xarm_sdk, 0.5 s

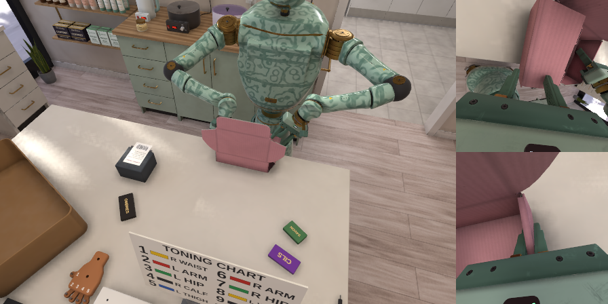R 493 -160 26, 56 -1 -83, 0 -100 1, 9. L 412 83 87, 16 -49 -85, 2 -86 50, 48. Base. Camera 1247 109 938, -63 -19 -76, -28 96 -1
right.set_servo_cartesian([492.7, -159.8, 25.5, 179.0, -34.2, 0.8])
right.set_gripper_position(69)
left.set_servo_cartesian([412.1, 83.2, 87.4, 149.5, -7.5, 5.5])
left.set_gripper_position(370)
base.move(0.0, 0.0, 0.0)

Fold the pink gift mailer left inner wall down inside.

right.set_servo_cartesian([493.4, -160.3, 16.9, 178.4, -35.6, 1.6])
right.set_gripper_position(36)
left.set_servo_cartesian([414.7, 60.6, 53.6, 168.6, -8.3, 2.7])
left.set_gripper_position(269)
